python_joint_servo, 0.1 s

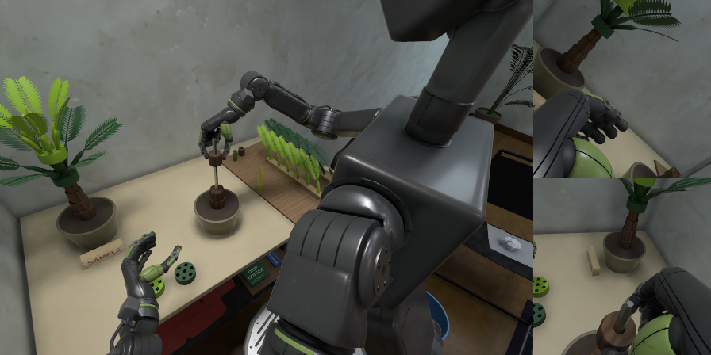R joints 55 24 -45 102 67 -79 27, 471 5 295, -25 30 -92, 78 62 -1, 20, tips 15 23 124, 15 70 125, 6 45 64, -10 43 57, -22 41 52. L joints -26 58 -6 106 -1 27 133, 395 254 207, 25 -97 -8, -97 -24 -2, 58, tips 15 -11 124, 21 -83 126, 4 -83 125, -13 -84 122, -28 -85 109. Torso joints 448. Base. Camera 28 416 745, 40 -64 -66, -80 -60 9
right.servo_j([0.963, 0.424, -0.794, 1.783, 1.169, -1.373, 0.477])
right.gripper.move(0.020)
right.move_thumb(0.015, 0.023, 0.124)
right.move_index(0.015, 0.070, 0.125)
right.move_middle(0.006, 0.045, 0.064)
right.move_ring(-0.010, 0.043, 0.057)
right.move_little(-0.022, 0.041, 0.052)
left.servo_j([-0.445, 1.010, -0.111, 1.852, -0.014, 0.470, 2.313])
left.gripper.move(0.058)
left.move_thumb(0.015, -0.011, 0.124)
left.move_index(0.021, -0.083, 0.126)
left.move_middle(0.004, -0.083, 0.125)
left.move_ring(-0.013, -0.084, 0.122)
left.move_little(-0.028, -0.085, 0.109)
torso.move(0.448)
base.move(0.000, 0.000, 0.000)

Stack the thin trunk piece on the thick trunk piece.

right.servo_j([0.899, 0.433, -0.814, 1.768, 1.135, -1.311, 0.431])
right.gripper.move(0.005)
right.move_thumb(0.015, 0.030, 0.123)
right.move_index(0.016, 0.063, 0.124)
right.move_little(-0.021, 0.041, 0.051)
left.servo_j([-0.444, 1.010, -0.112, 1.852, -0.014, 0.470, 2.313])
left.move_thumb(0.015, -0.010, 0.124)
left.move_index(0.022, -0.083, 0.125)
left.move_ring(-0.012, -0.084, 0.121)
